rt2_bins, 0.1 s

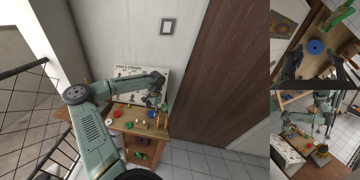R 679 -71 62, 0 0 -100, -87 -50 0, 72. Camera 242 7 568, 79 7 -61, 8 -100 0

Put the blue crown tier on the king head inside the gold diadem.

0 128 128 124 128 127 128 101
